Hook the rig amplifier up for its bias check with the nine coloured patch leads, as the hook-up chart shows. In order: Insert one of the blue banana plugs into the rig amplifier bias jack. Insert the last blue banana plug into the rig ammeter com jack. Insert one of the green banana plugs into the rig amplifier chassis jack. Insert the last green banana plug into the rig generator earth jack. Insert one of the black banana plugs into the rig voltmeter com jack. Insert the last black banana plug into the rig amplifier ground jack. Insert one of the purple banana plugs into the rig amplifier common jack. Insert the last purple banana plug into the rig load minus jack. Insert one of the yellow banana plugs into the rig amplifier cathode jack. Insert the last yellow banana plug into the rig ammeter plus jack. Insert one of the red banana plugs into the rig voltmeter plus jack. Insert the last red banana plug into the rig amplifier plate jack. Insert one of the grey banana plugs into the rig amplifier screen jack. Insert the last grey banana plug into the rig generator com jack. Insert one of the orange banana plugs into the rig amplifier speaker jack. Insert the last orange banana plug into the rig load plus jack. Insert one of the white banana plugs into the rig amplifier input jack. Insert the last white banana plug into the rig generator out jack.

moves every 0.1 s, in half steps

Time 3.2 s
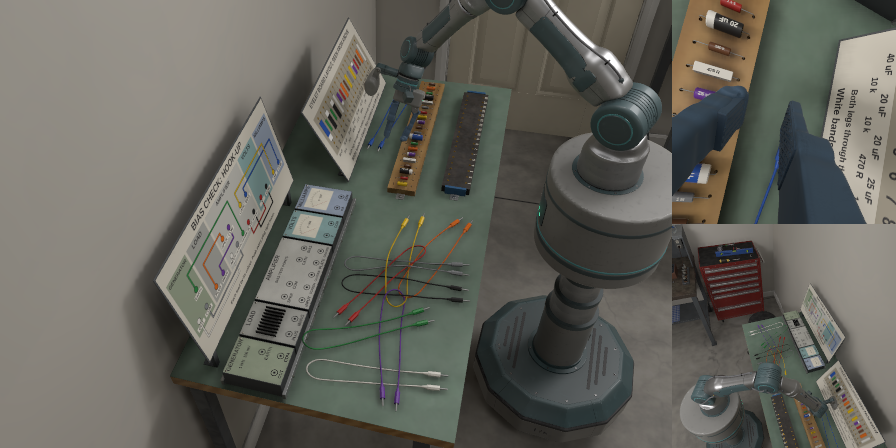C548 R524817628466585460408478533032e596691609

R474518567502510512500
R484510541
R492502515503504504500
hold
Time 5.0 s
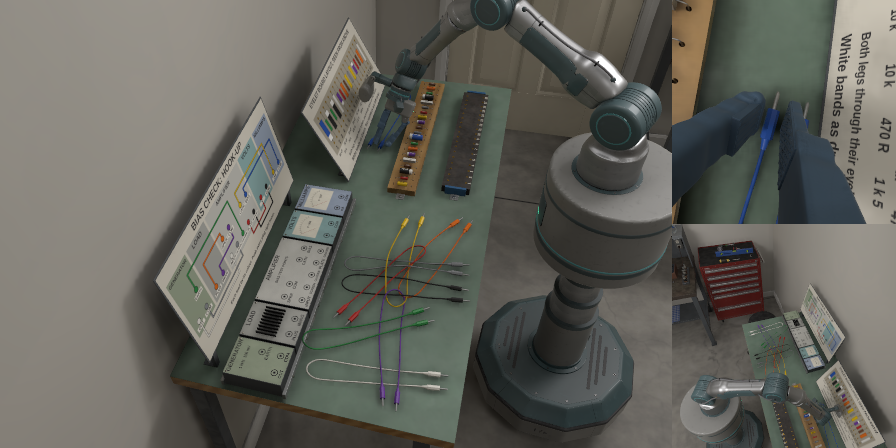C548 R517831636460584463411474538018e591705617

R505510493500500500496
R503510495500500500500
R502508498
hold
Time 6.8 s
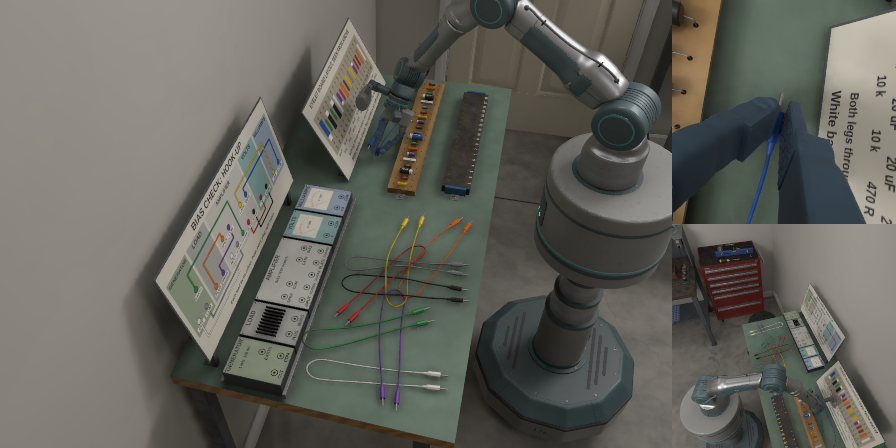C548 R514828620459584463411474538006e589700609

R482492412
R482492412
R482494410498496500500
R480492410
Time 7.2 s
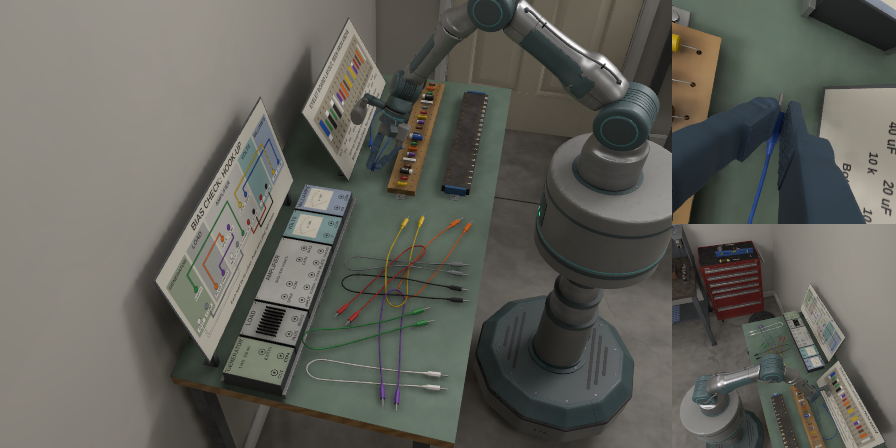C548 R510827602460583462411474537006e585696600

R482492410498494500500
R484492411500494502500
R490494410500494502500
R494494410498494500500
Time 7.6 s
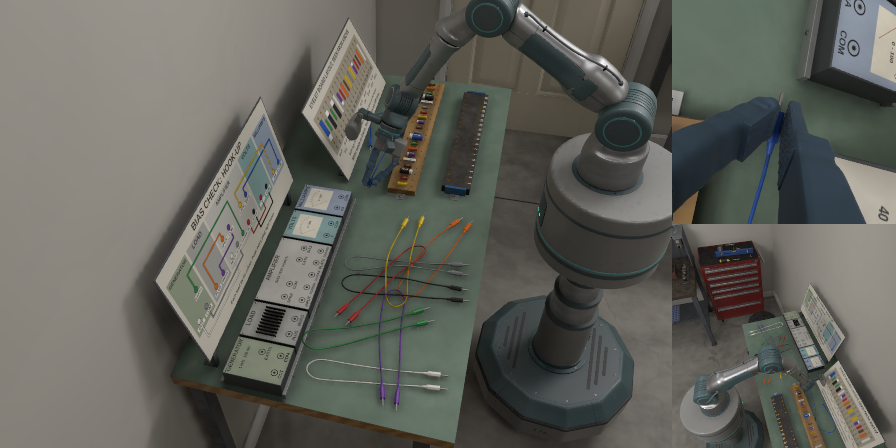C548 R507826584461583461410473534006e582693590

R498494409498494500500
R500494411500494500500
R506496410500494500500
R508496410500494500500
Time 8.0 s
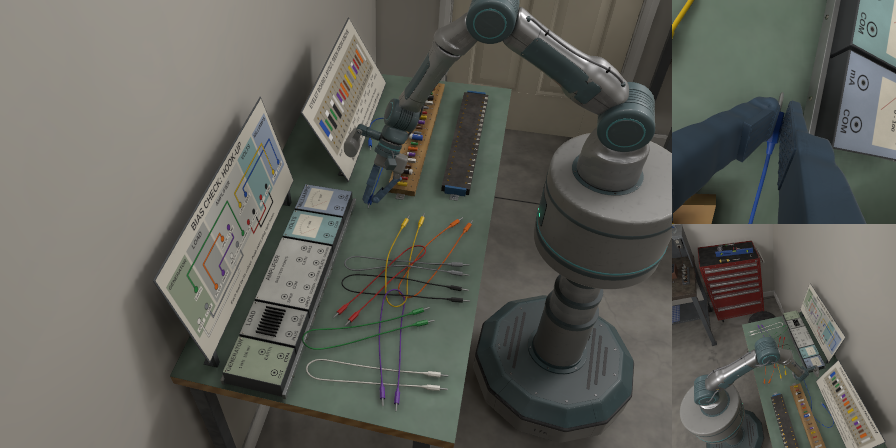C548 R507825566463583459408474530006e579690580

R509496412500492500500
R509494414
R509496428500494500500
R508496446
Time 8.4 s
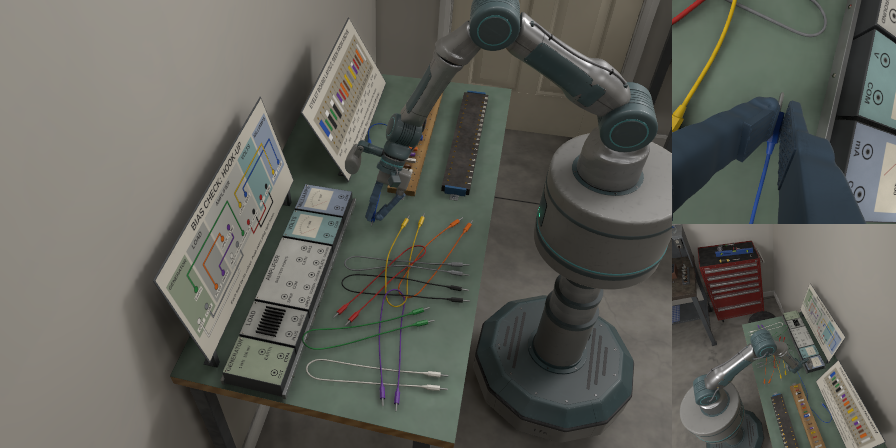C548 R508825550465584458407474526006e578688570

R504496471498496500500
hold
hold
R502498502500500500500
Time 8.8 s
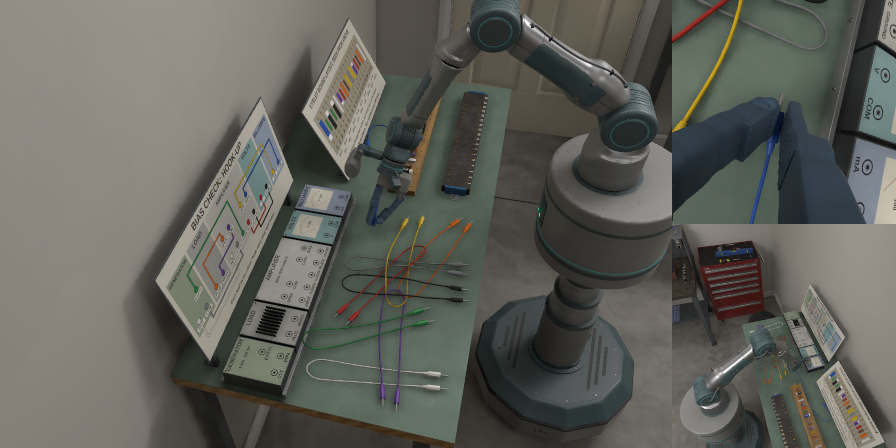C548 R508825547465583457407474525006e578688568

hold
hold
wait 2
R505496503
hold
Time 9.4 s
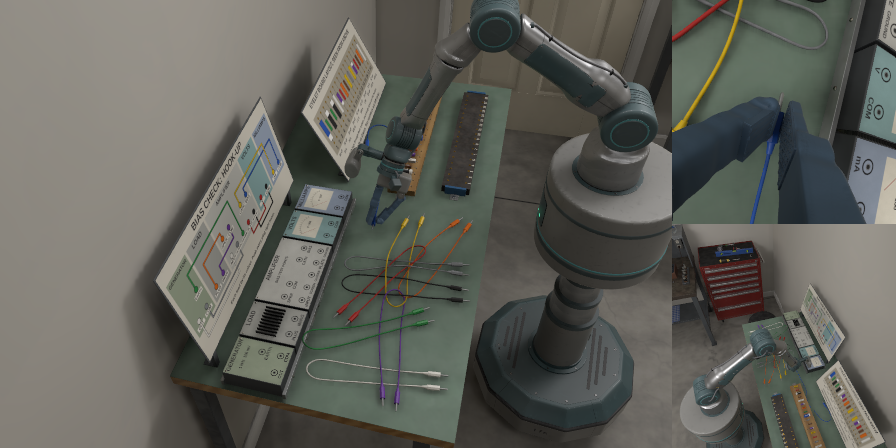C548 R509825548465584457407474525006e578688568

hold
hold
R505498479500498498500
R507498454499496494500
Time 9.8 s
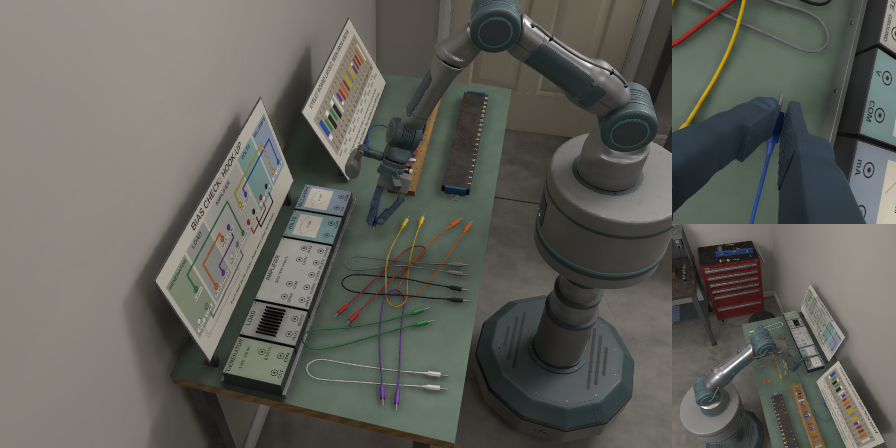C548 R509825545467584457406475524006e578688567

R509498426501494492500
R510498409501492492500
R513498401501490492500
R513498401500490490500
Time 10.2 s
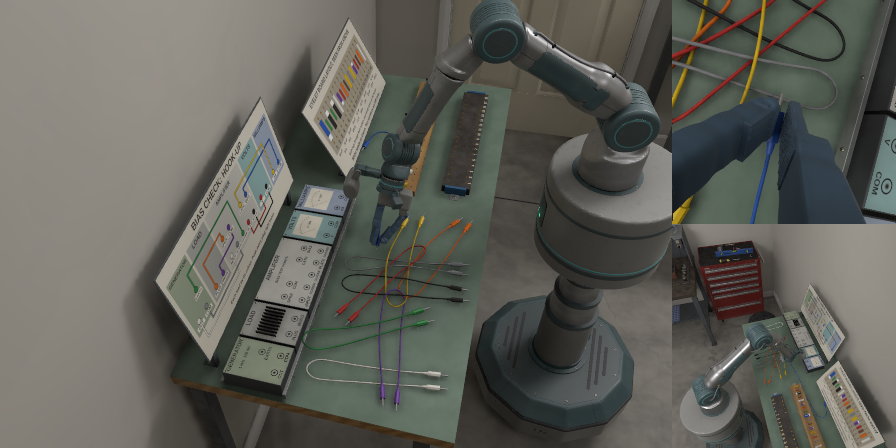C548 R511825527474586456404481519006e577688557

R513498401501490492500
R513498399501492492500
R515498401501492494500
R513498401503492493500
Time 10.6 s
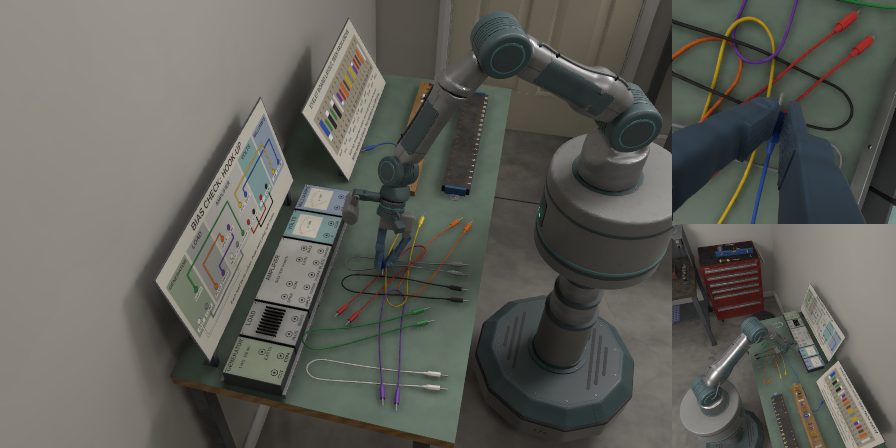C548 R513825509481588456402486514006e577689544

R513498403503490495500
R513498401501492496500
R511498401502492498500
R507496402502494500500
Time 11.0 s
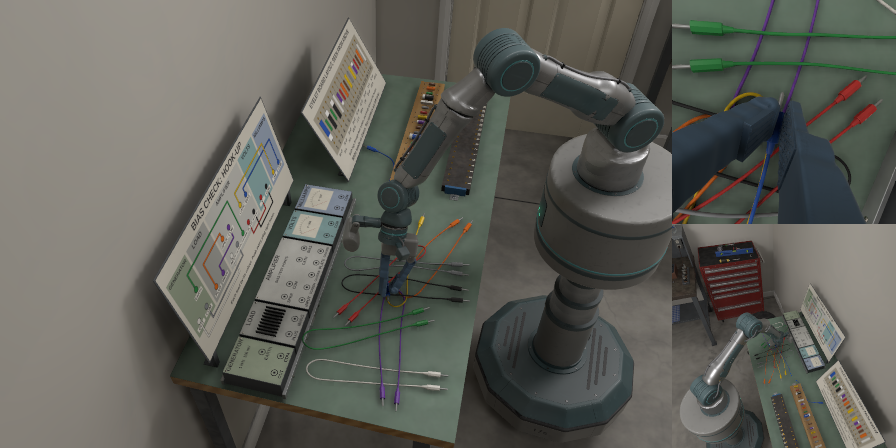C548 R515826489486589457401489508006e578691532

R501496401502494502500
R495496402
R485498403501496504500
R475498405499498506500
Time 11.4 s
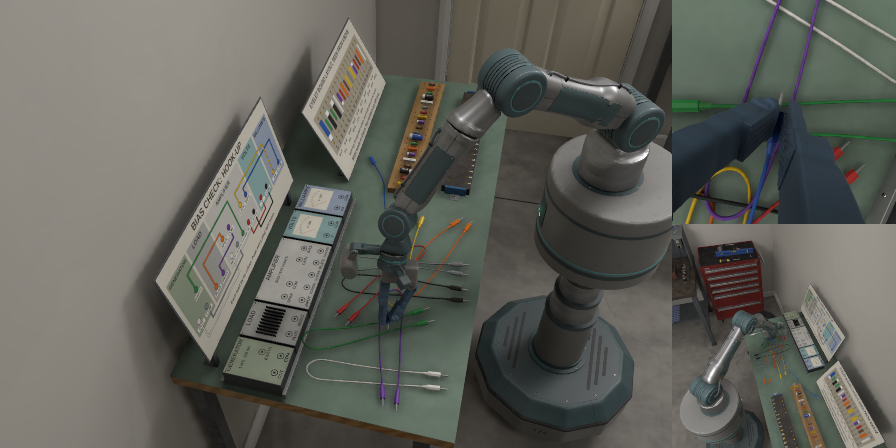C548 R513826469487590458401488504006e579695520

R470498408499500506500
R466496408497502509500
R464496408495504509500
R463498406495504509500
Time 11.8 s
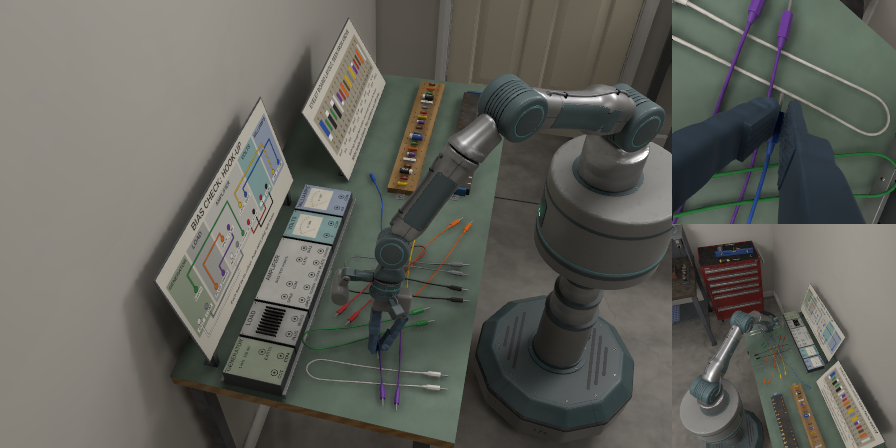C548 R505826447482588457402483505006e579703511

R463498406496504511500
R463498406494504511500
R464500408492506511500
R465508416492508511500
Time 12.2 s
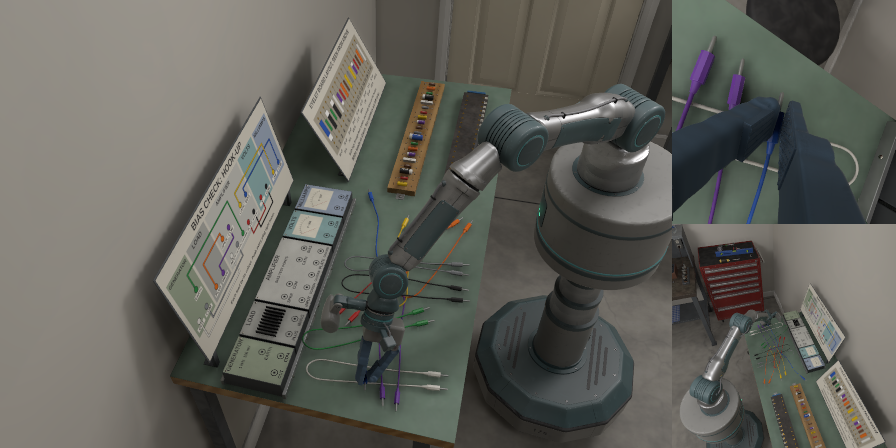C548 R497827428475586455403477509006e579715502

R472520438
R480526463497506505513
R490518487
R498506498
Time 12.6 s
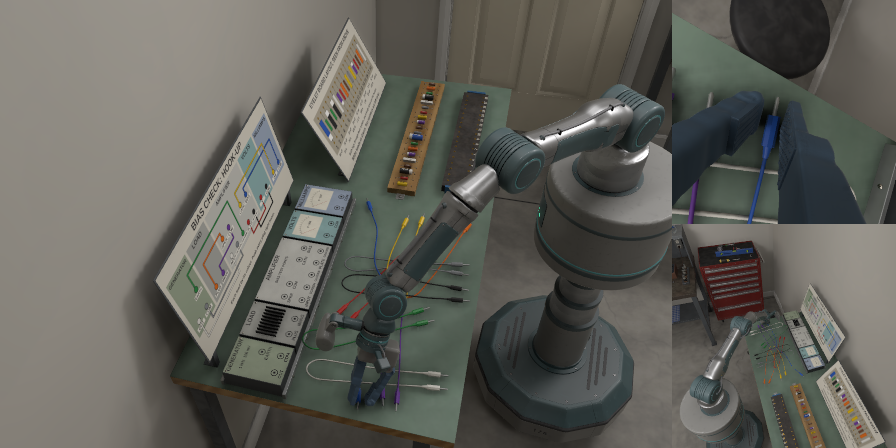C548 R494832421472584454404475513019e578725497

hold
R502494502498500502504
R498486502
R496474503
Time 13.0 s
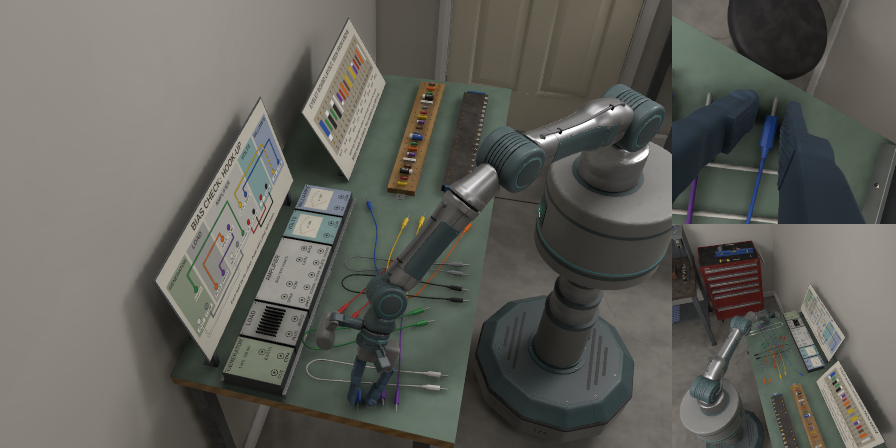C548 R493831421471584454404474513023e578725497

R496458503
R501448504
R503458504
hold
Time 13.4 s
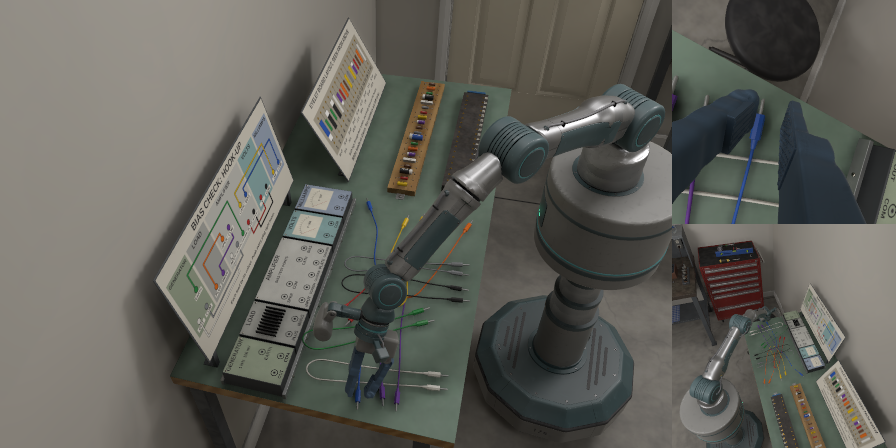C548 R493823421471584454404474513023e579720498

hold
hold
hold
hold
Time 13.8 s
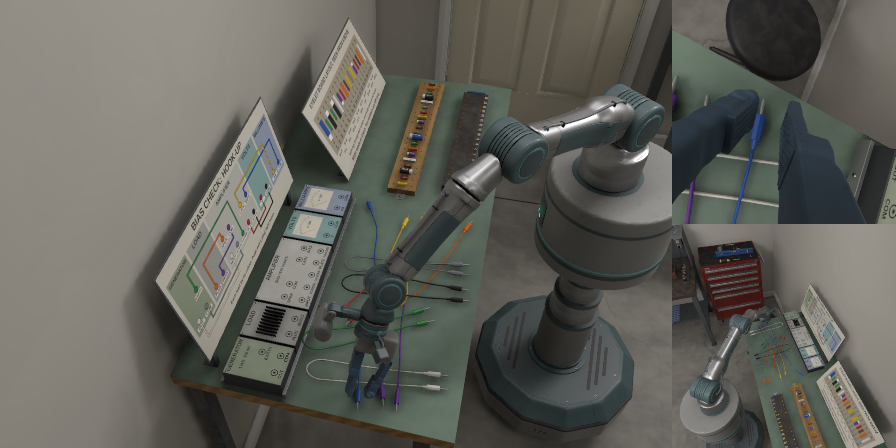C548 R493823421471584454404474513023e579720498

hold
hold
R504494501
hold
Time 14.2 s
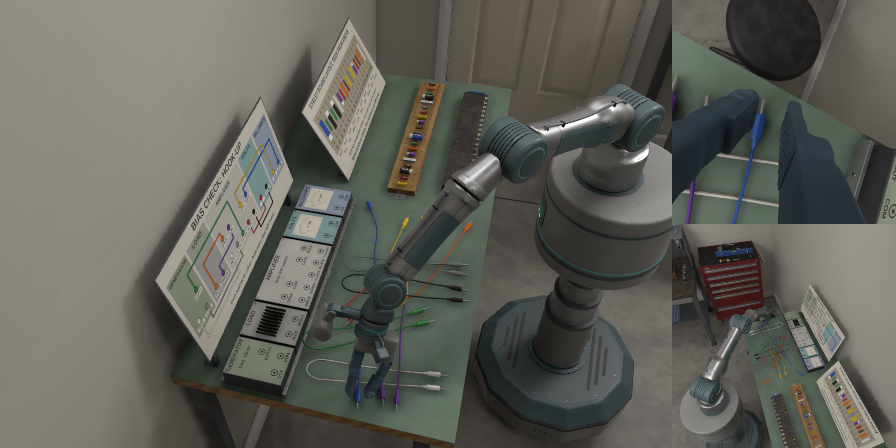C548 R493823421471584454404474513023e579720498

hold
hold
hold
hold
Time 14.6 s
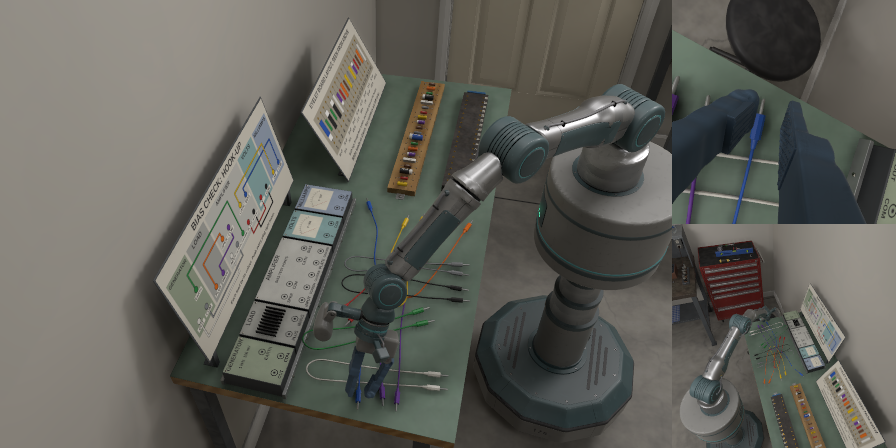C548 R493823421471584454404474513023e579719498

hold
hold
hold
hold
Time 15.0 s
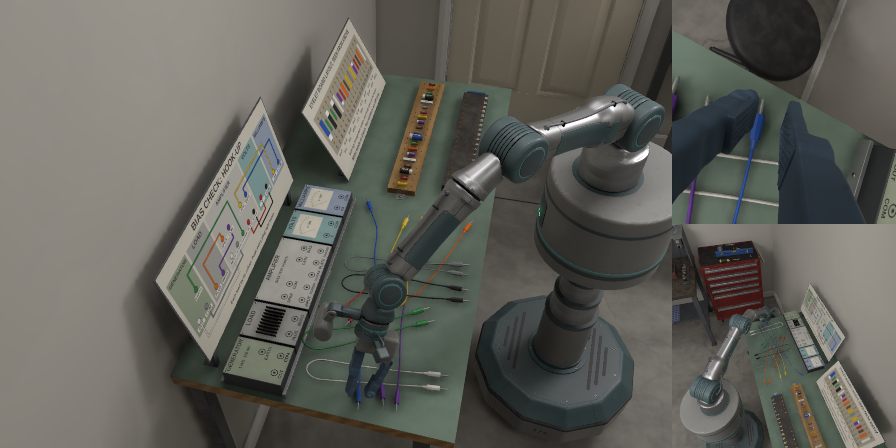C548 R493823421471584454404474513023e579719498

hold
hold
hold
hold
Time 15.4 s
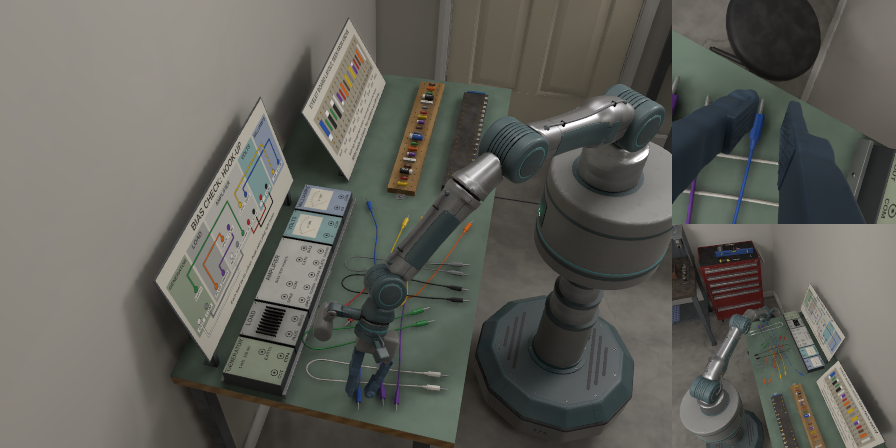C548 R493823421471584454404474513023e579719498

R503498504497498496508
R503498506493494493500
R503500508484490490500
R505500507478488489500
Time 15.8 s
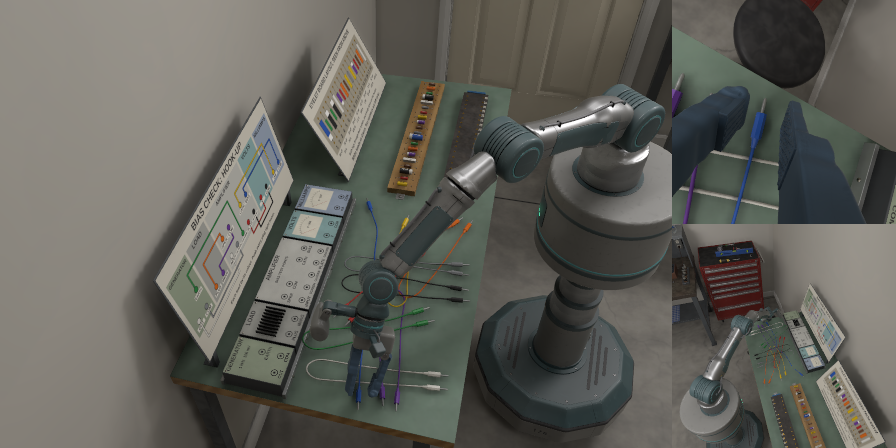C548 R493823422477582447403480510031e577721501

R507502507474486488500
R507500509470486488500
R507500509467488493500
R507500509465490495500
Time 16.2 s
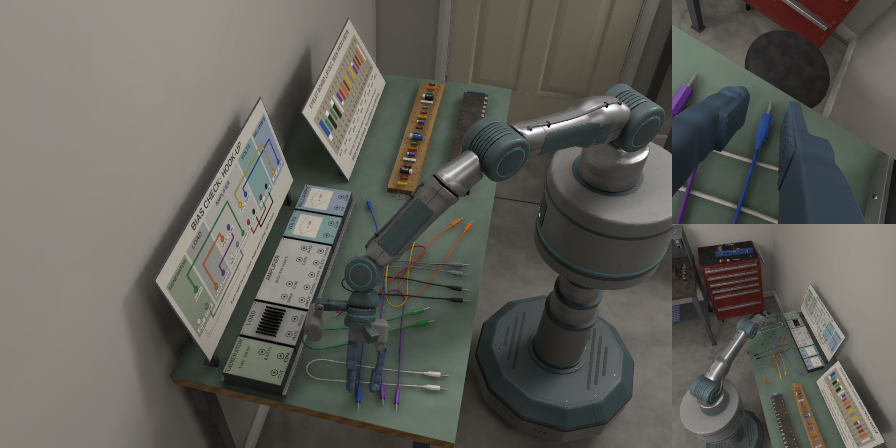C548 R494824423488570430401488505031e572725506

R507500507464492500500
R505498507464496502500
R507500509464498505500
R507500507467500507500
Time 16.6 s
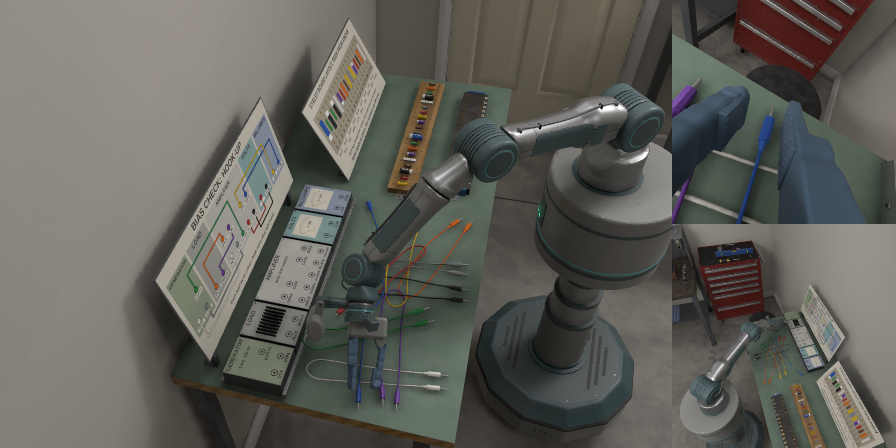C548 R494825425489551415401487505031e569730511

R505500507473502506500
R505500505481504505500
hold
R504498501496500501500
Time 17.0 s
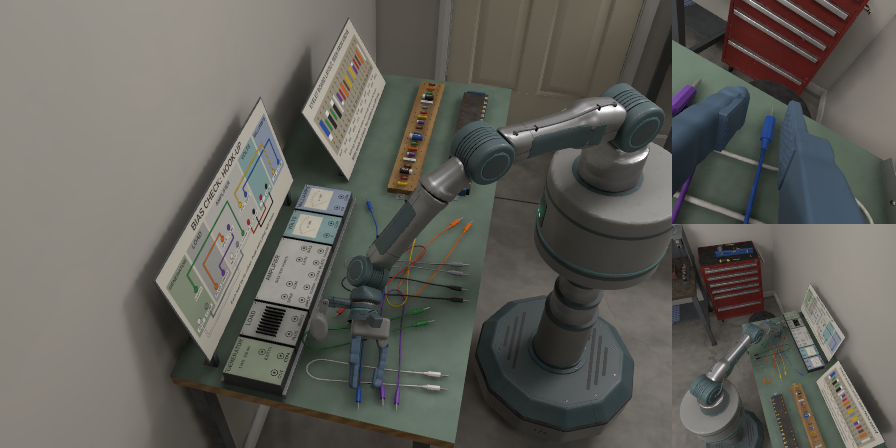C548 R495825425486541410401485509031e568733513

R502496502
hold
hold
R503504493500500502487
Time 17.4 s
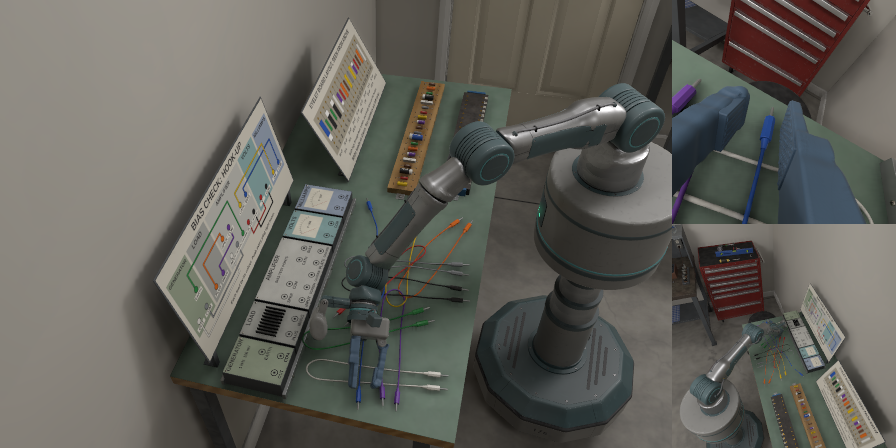C548 R495825425486540410401486508031e567734513

R502514486
R502520486
R501518492
R504514497
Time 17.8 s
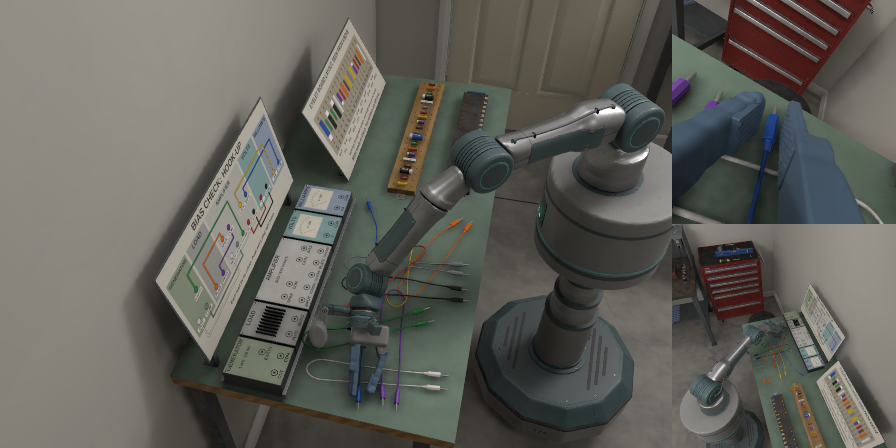C548 R494830423486541410401485508018e567739512

R506508499500500500496
R506504499
R506504501
R504504501500500500486
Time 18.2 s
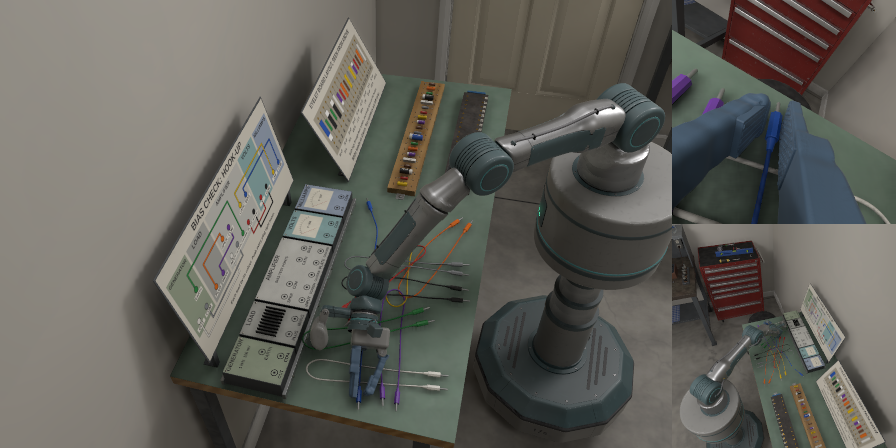C548 R495831423486540410401485508014e567740511

hold
hold
hold
hold
hold
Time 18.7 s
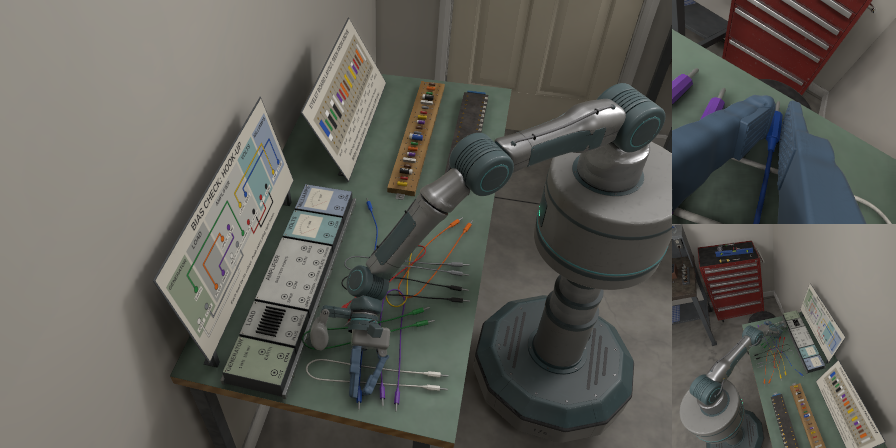C548 R495831423487540409401485508010e567741511

R501482504502498502500
R500458510505496505500
R497432519510492513500
R496424529517486520500
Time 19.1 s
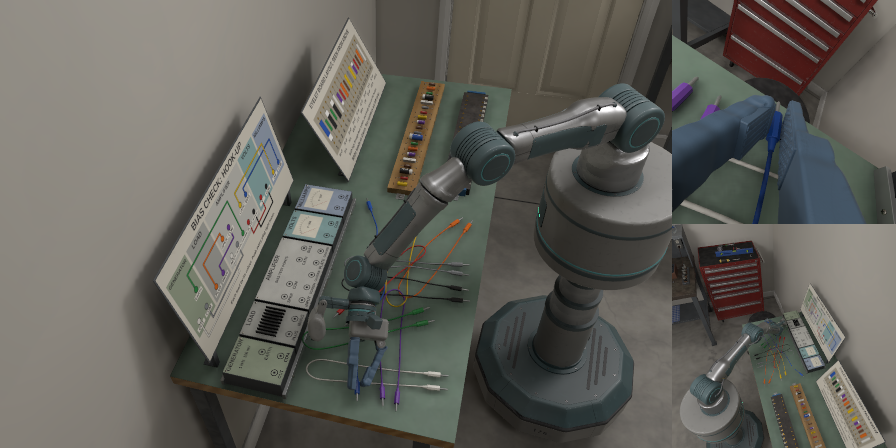C548 R494823425487544411402479504010e568733512

R489432546523482521500
R483448563528484522500
R479464576530486522500
R482474578529486520500
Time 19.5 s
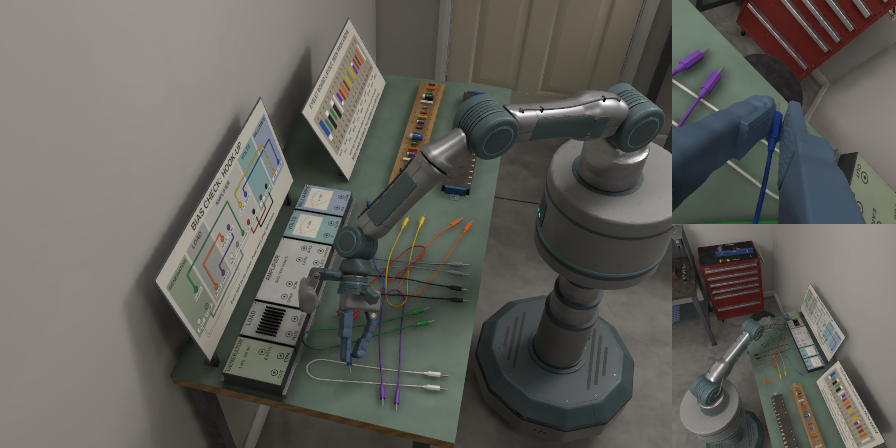C548 R491814435489556418406466490010e569720518

R480482580531486519500
R480484580531486519500
R482484578531486519500
R482486578531488519500
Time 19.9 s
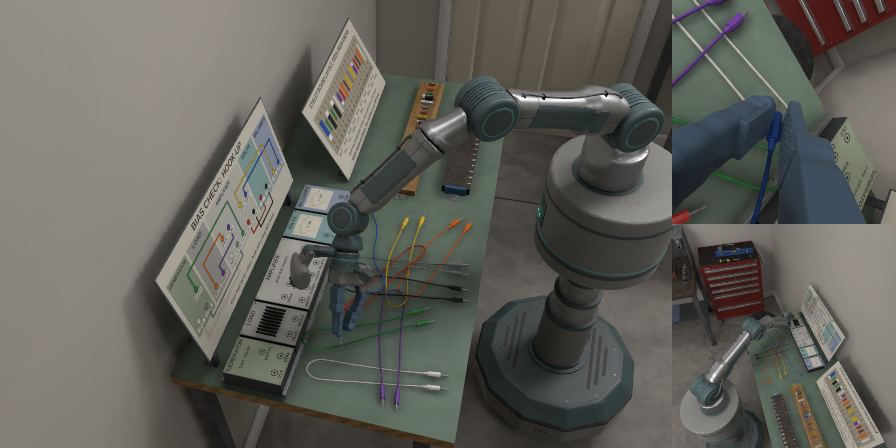C548 R486811451488570430413458473010e569712523

R483486575531488519500
R483486575531486519500
R483484575531486519500
R481486576531486519500
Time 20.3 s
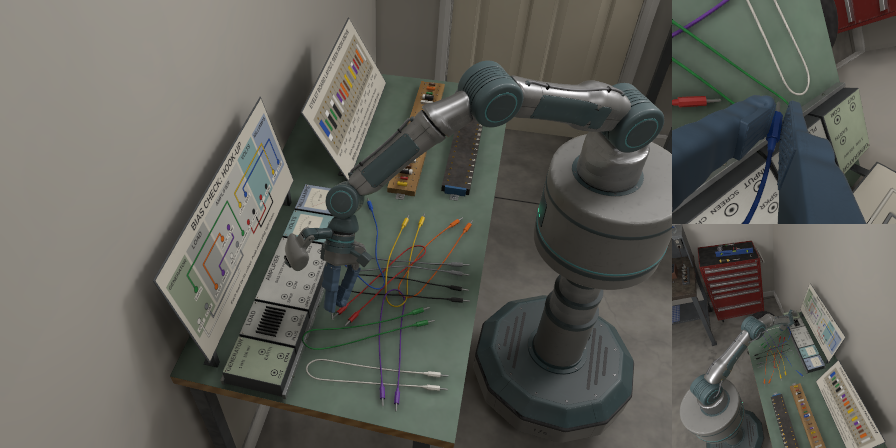C548 R481808468483583447424454453010e571706527

R483488575531486517500
R483488575531486517500
R483488575533486517500
R483488575533484517500
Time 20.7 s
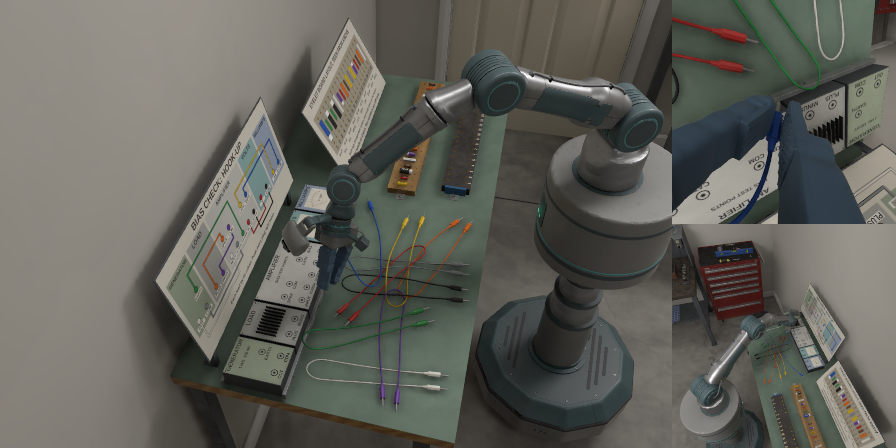C548 R477807483477590463436457436010e572701530

R483488573533484515500
R483490575531484516500
R483490575533484515500
R484490577533484515500
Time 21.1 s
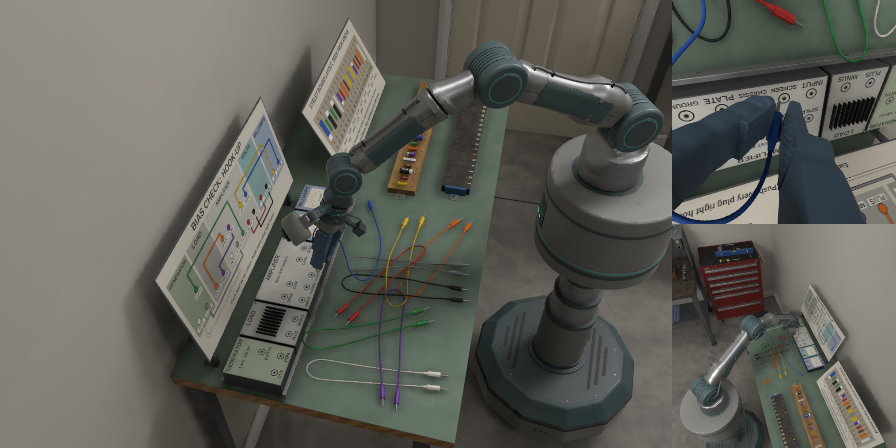C548 R473805498470593480449467421010e573698532

R484488577532484513500
R484492577532484513500
R484494577532484513500
R484500577532482511500
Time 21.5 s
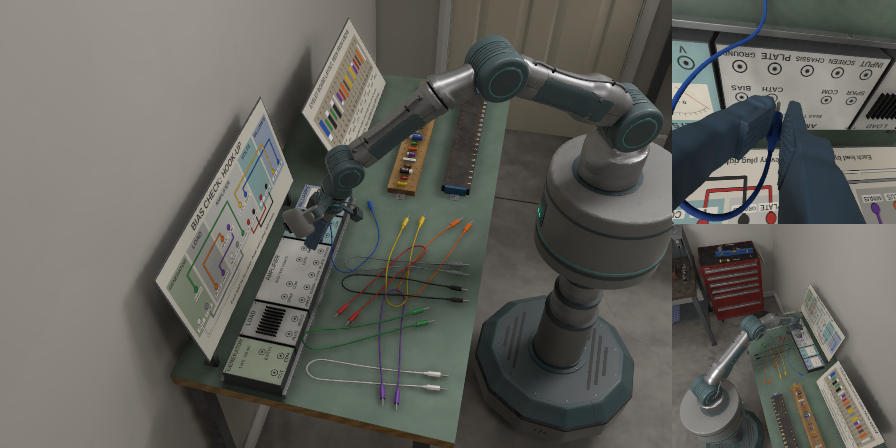C548 R469804514463593497461481410010e574696534

R482514569532482509500
R484532557529482506500
R489542532519488503500
R494540513509494503500
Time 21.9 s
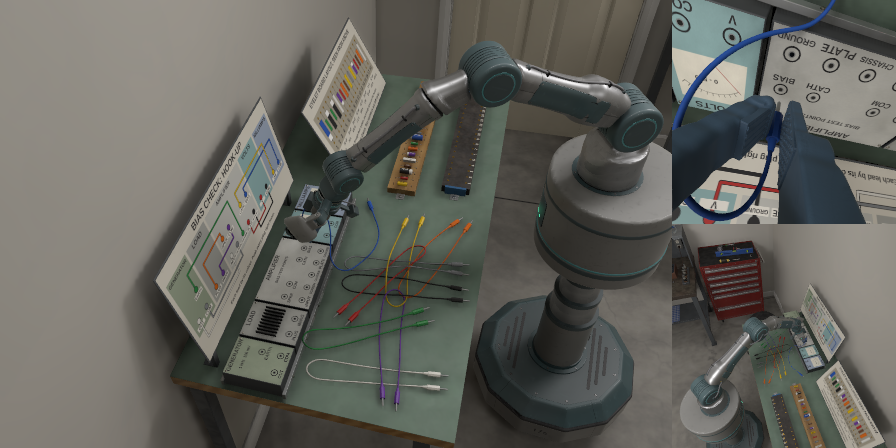C548 R466810523460591507472495404010e572700536

R498524502
hold
hold
R504496499500500500500
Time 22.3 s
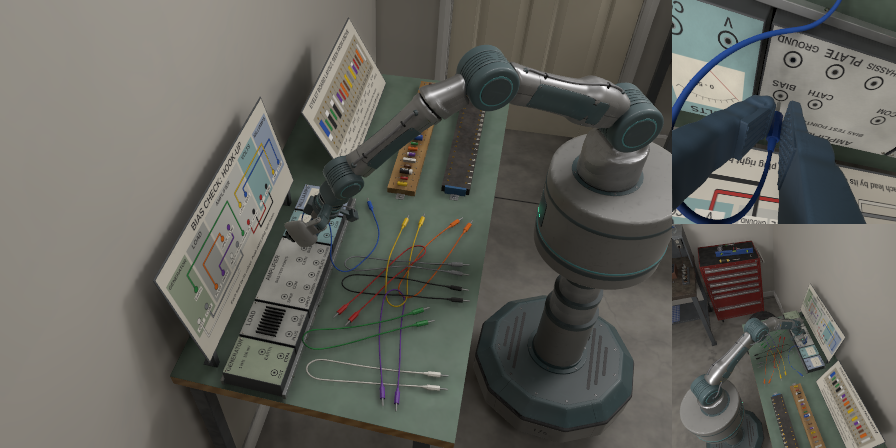C548 R466813523459591508472496404010e571702535

hold
R502500500502500500500
R500506502504500499500
R500510502504500499500
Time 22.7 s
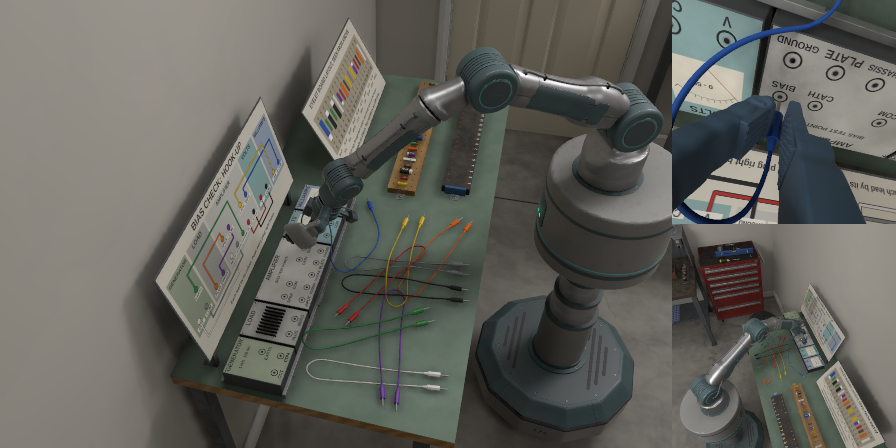C548 R465815523460591509472498404010e570703535

R502512502
R502510502
R504512501
R502516502
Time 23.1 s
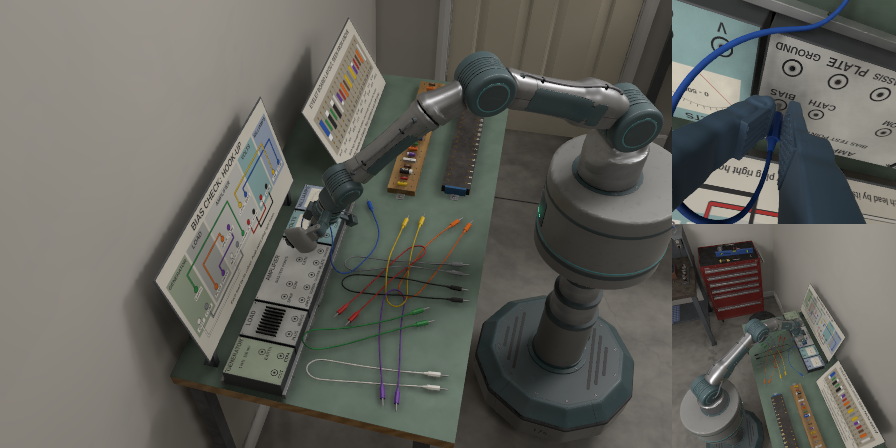C548 R465818523460591510472498404010e569705534

R502518502
R502518502
hold
R504504499500498500510
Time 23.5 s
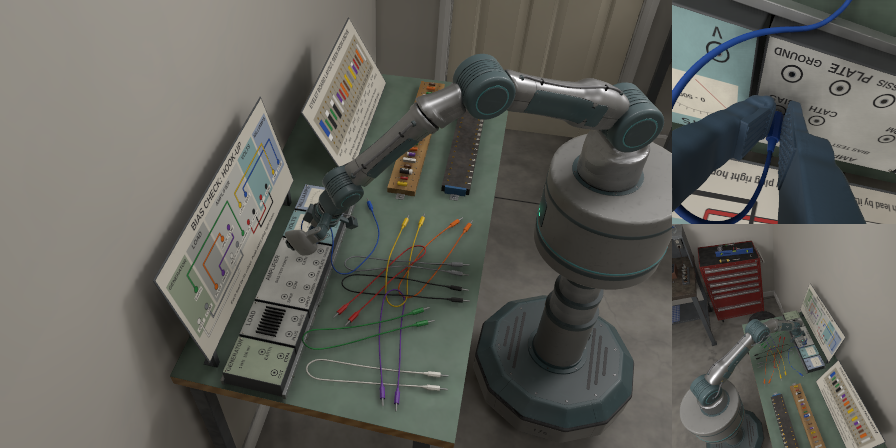C548 R465819523459591510472498404009e569707534

R504504499500498500506
hold
hold
hold
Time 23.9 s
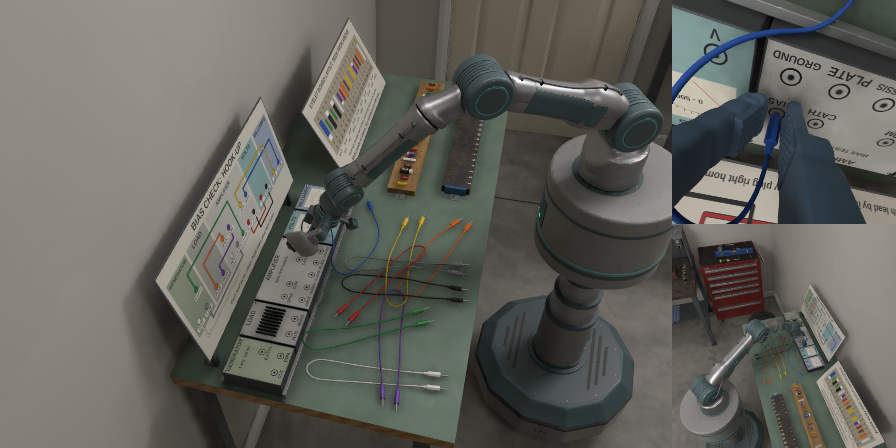C548 R465820523459591510473499404016e569707534

hold
R501494504499502492500
R499488504497502478500
R499484504493500469500
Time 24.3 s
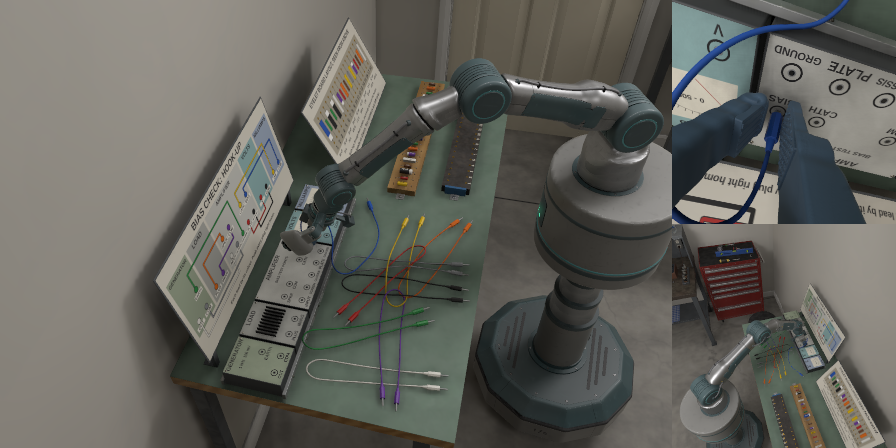C548 R465819523468594509472500404016e567709535

R498480502491500465500
R500480500491500467500
R500484500492500475500
R504490501496498484500
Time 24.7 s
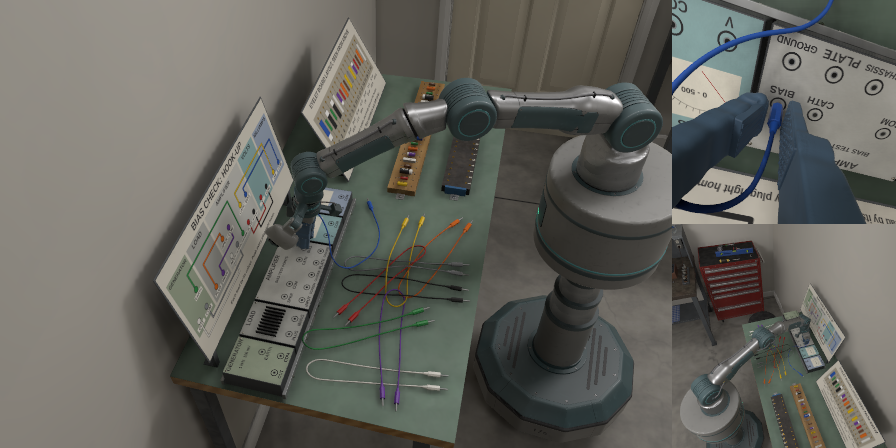C548 R464817523488599504472500404016e562723537

hold
R505494503500500498500
hold
R505496503500500500484
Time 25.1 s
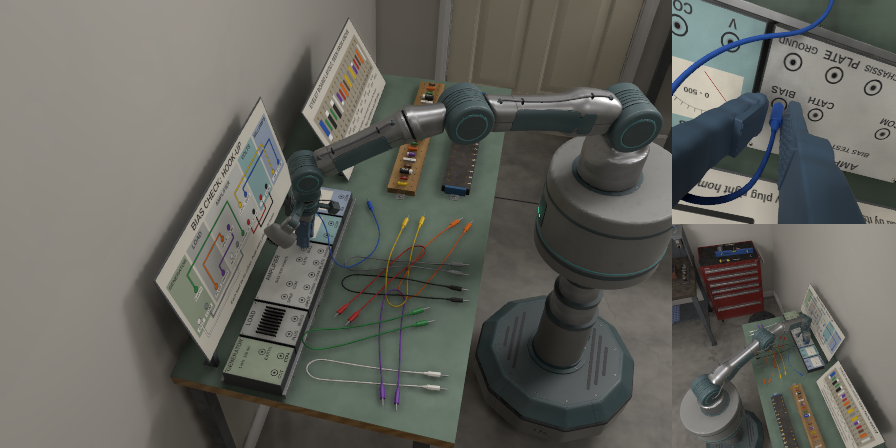C548 R464816524490599503473501404016e561726537

hold
hold
hold
R505498503500500502500
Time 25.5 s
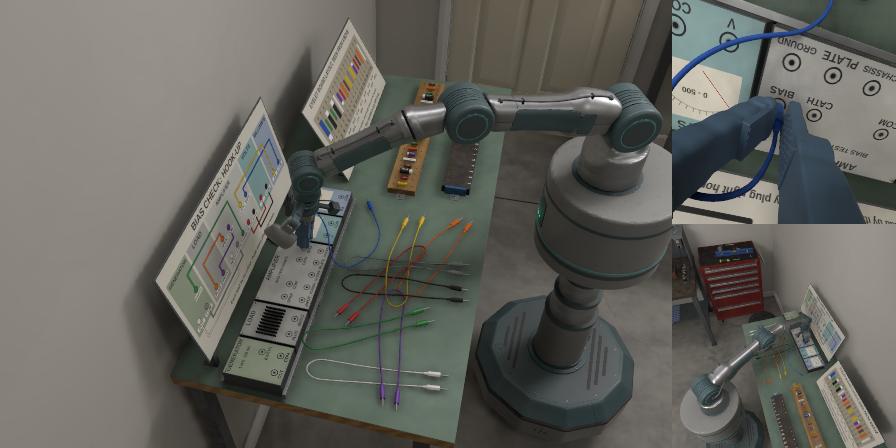C548 R464816523490599503473500404008e562726537

R505502503501500506500
R507510503503500508500
R507522503503500506500
R507526503503500506500
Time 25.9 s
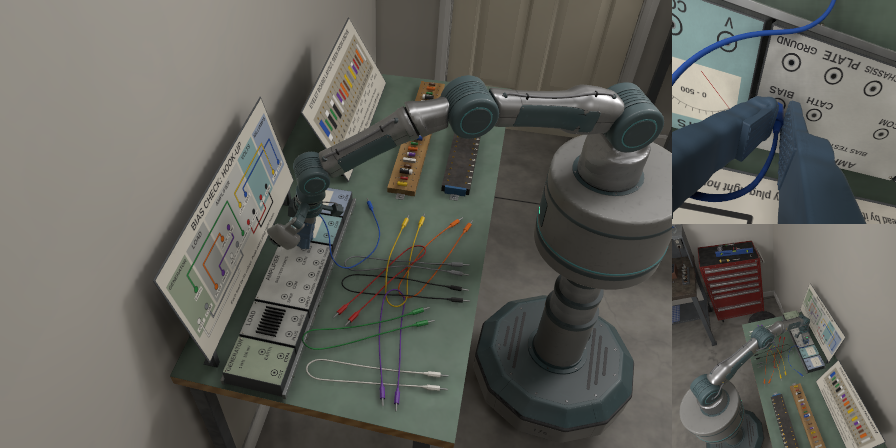C548 R464817523484599504473499404007e563722537

R507526503503500506500
R509526503503500508500
R509520503503502508500
R510512502
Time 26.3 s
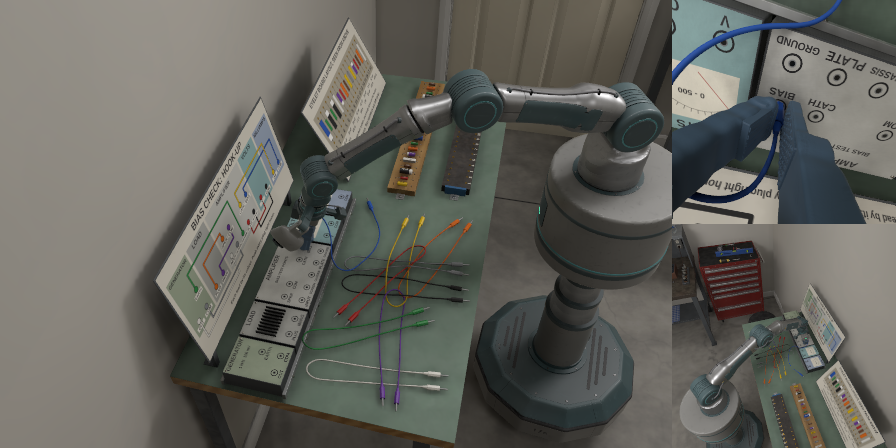C548 R464818523478597505473499404007e564717536

R509504503501500494500
R509500503498500488500
R509498503499500492500
hold
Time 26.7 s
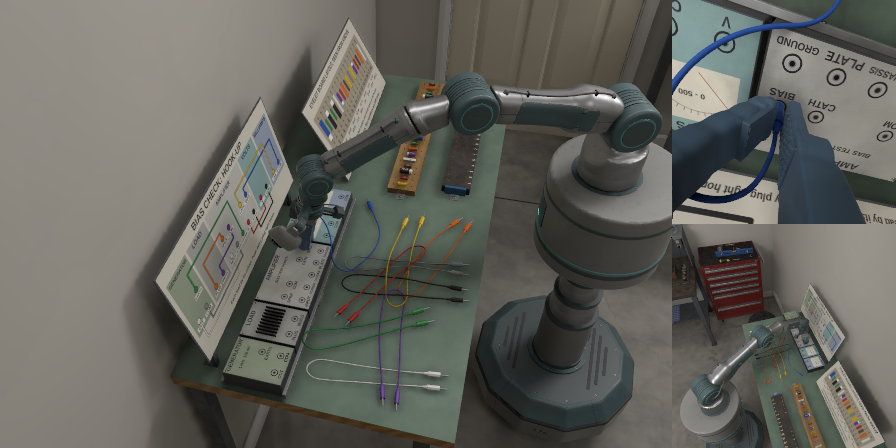C548 R464818523482598505473500404008e563719537

hold
hold
R507498503502500498510
R507498503502500498507
